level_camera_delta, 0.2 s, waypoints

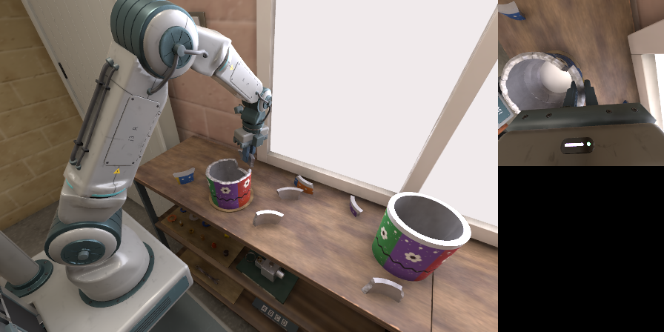R -15 451 652, -14 99 7, 77 7 63, 13. Camera 579, -1 60 80, 100 2 0

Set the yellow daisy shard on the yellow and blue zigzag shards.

R500510496501497500487
